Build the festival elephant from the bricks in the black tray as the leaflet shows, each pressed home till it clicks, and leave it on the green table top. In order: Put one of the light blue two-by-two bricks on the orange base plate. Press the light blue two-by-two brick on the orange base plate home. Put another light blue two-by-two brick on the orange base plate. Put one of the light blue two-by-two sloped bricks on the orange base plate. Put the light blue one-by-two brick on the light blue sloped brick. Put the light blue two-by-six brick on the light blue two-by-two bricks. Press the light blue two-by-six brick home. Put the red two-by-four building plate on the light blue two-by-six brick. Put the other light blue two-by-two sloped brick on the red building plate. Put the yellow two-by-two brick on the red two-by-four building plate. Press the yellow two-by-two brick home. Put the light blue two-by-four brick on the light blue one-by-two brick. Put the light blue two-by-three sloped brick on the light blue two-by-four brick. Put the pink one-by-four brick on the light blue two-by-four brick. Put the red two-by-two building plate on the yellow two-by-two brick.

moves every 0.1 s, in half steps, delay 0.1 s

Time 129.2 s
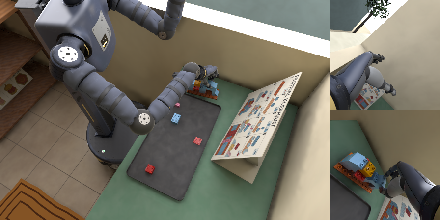C559 R546729427546587484533500594018t515523624i515568625m506545563r490543556l478541551e469681349 L546607428516501401401495484096t515512623i521394624m504394625r487393622l472396602e491683474

Rt500496500i500503500
R500500500t500493500i500507500m500499505r500498503l500500503
Rt500496500i500506500m500498507r500499503l500499503
Rm500498508r500498507l501498506
R500498500t500498500i500504500m500500506r500499504l500499503
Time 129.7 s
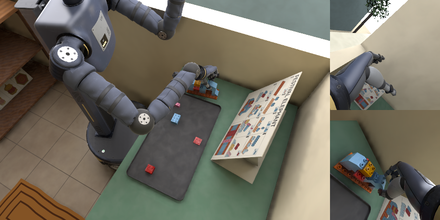C559 R546729427546587484533500594026t515518624i515575625m506543569r490542560l478540554e469681349 L546607428516501401401495484096t515512623i521394624m504394625r487393622l472396602e491683474

R500486500t500490500i500511500m500501504l501498503
R496474499t500485500i500516500m500501503r500500502l501499503
R480472492500490500500
R464478486500478500500r500500502l500500502
R455486481500470500500t500497500r500500502e482470454
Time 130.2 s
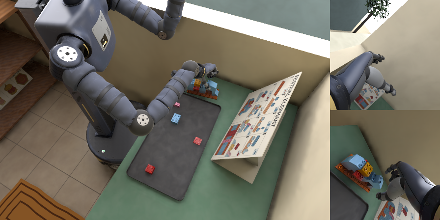C559 R542723426548587487526500597049t515503624i515591625m506543574r490541564l479539559e468678344 L546607428516501401401495484096t515512623i521394624m504394625r487393622l472396602e491683474

R454494479500466503500e480472457
R457500479500462503500e478478461
R457502482500460500500r500499501
R455504481500462500500
R455504481501462501500
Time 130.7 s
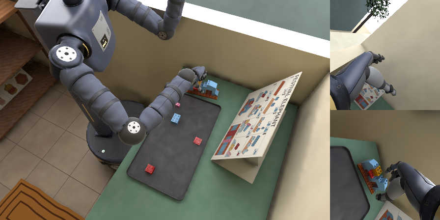C559 R530723421549587504492500600051t515502624i515591625m506543574r490540566l479539559e462672334 L546607428516501401401495484096t515512623i521394624m504394625r487393622l472396602e491683474

R457506482501462501500
R457506482500462500500
R457508482499462501500
R458508481499462501500
R460508482500462503500
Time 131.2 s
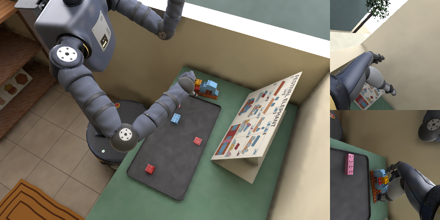C559 R518724417545587520458500591051t515502624i515591625m506543574r490540566l479539559e456673329 L546607428516501401401495484096t515512623i521394624m504394625r487393622l472396602e491683474

R457512482500462503500
R458512483500462500500
R460512482500462500500
R460516482499462501500
R461518483499462501500e500498500
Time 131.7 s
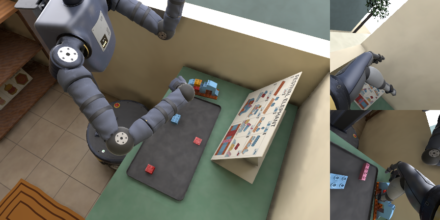C559 R506728412534587534429500571051t515502624i515591625m506543574r490540566l479539559e453675328 L546607428516501401401495484096t515512623i521394624m504394625r487393622l472396602e491683474

R464520486500464500500
R470520486500470500500
R475524488499478501500
R483524492499486501500
R491516498500492500500
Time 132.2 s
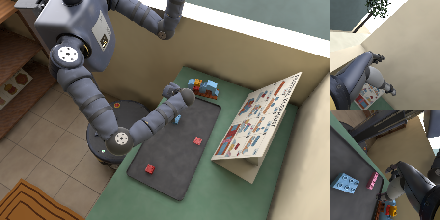C559 R498733409525588541414500552051t515502624i515591625m506543574r490540566l479539559e453676328 L546607428516501401401495484096t515512623i521394624m504394625r487393622l472396602e491683474

R497506500
hold
hold
R501512499
R504526498
R504532498
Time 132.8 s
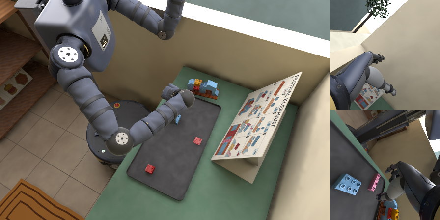C559 R498736409524587542414500550051t515502624i515591625m506543574r490540566l479539559e453678329 L546607428516501401401495484096t515512623i521394624m504394625r487393622l472396602e491683474

R501530499499498501500
R500522500
R500514500
R504506498
R508502494
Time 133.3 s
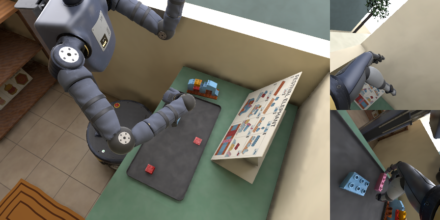C559 R499742409523588541413500550051t515502624i515591625m506543574r490540566l479539559e453680331 L546607428516501401401495484096t515512623i521394624m504394625r487393622l472396602e491683474

R511500494
R511502494
R510506495
R504510498
Ri500498500
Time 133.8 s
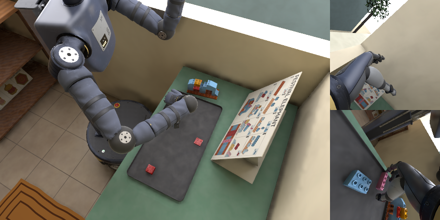C559 R501743407523588542413500550052t515502624i515593625m506543574r490540566l479539559e454680331 L546607428516501401401495484096t515512623i521394624m504394625r487393622l472396602e491683474

Ri500497500
hold
Ri501497501
Rt500505500
Rt500506500
Rt500506500i501499500
Rt500505500
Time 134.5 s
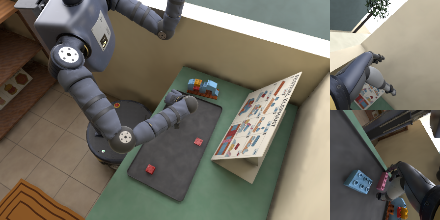C559 R501743407523588542413499549046t515508624i514593625m506543574r490540566l479539559e454681331 L546607428516501401401495484096t515512623i521394624m504394625r487393622l472396602e491683474

Rt500505500i501500500
Rt500505500
Rt500504500
Rt500503500
Rt500503500
hold
Rt500502500
Rt500502500
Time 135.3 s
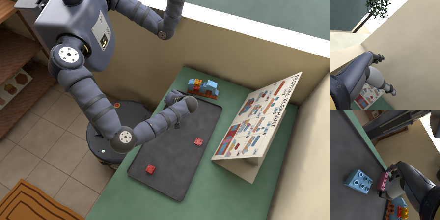C559 R501743407523588542413499550038t515516624i514594625m506543574r490540566l479539559e454681332 L546607428516501401401495484096t515512623i521394624m504394625r487393622l472396602e491683474

hold
Rt500502500
Rt501508499i502486501m500500499r500500499
Rt501520496i502473500m500500497r500500497l501501498
R500502500t502530492i503463496
R501492499i503464496m500500497r500500497l501501497
R503476500499504499500t503530492i504464496m500500497r500500497e501484490
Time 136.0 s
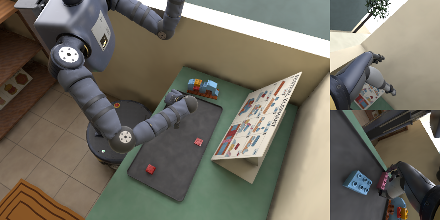C559 R501742408523588542413499550034t515518624i514590625m506543571r490540563l479540557e454680331 L546607428516501401401495484096t515512623i521394624m504394625r487393622l472396602e491683474

R506460503500512497500m500500497r500500497l500500498e496476483
R507450507501522499500t503531491m500500497r500500497l500500498
R512452511500532500500m500500497r500500497l500500498
R519460515500536500500
R525466517500538500500m500500497r500501497l500501498
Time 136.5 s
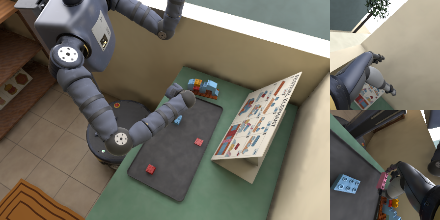C559 R504731409532588535426500567034t515518624i516590626m506544566r490540559l479540554e452675327 L546606428516501401401495484096t515512623i521394624m504394625r487393622l472396602e491683474

R528470520500538500500
R529474521500538500500
R532478524501538499500m500501498r499501499l500501499
R534480525501538499500e513488504
R535484524500538500500e516488506
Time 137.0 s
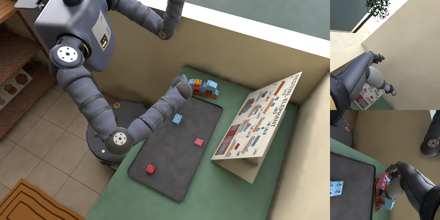C559 R513725415543588522454500589034t515518624i516590626m506544563r490541557l478541552e453673327 L546607428516501401401495484096t515512623i521394624m504394625r487393622l472396602e491683474

R536486525500538500500t503531491m500501499r500502499l500500499e519488509
R536488525501538499500
R536488525501538499500
R536492525500540500500
R539494525500540500500
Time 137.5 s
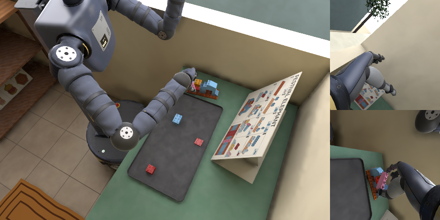C559 R523722421548588506488500599035t515518624i516590626m506545562r490543556l478541551e459671331 L546607428516501401401495484096t515512623i521394624m504394625r487393622l472396602e491683474

R541496527500538500500
R539498528500538500500
R538502527500538500500
R538506524501536499500
R534512523501532499500
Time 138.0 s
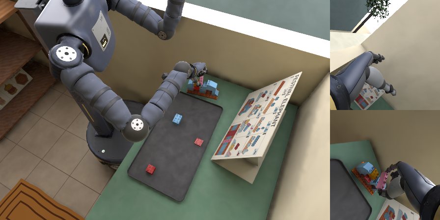C559 R534722427546588490522500597035t515518624i516590626m506545562r490543556l478541551e466675341 L546607428516501401401495484096t515512623i521394624m504394625r487393622l472396602e491683474

R523520516499522499500
R513524509499510499500t504531491i501466495
R506518503500504500500
hold
hold
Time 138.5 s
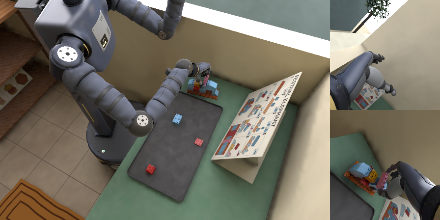C559 R537726429545588484533500594035t518518624i513589625m506545562r490543556l478541551e468679346 L546607428516501401401495484096t515512623i521394624m504394625r487393622l472396602e491683474

hold
R500502494497494500500
R501504490493488502500t500532491i505467496
R502504489496490502500
R501506493499496501500
